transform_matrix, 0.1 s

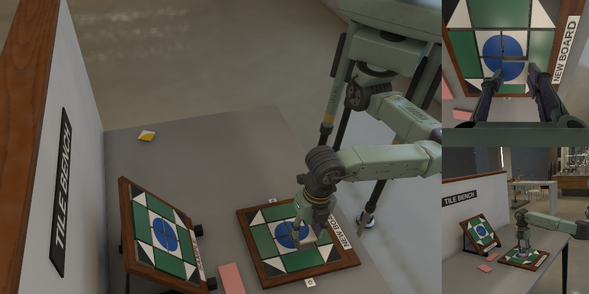R 755 64 68, 0 0 -100, -78 62 0, 47. Base. Camera 1327 211 885, -58 -44 -69, -60 80 0
matrix: -0.624 -0.781 0.000 0.755 -0.781 0.624 -0.001 0.064 0.000 -0.001 -1.000 0.068; gripper: 0.047
base: 0.000 0.000 0.000

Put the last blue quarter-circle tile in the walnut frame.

matrix: -0.625 -0.780 0.007 0.755 -0.780 0.625 0.004 0.064 -0.007 -0.003 -1.000 0.061; gripper: 0.041
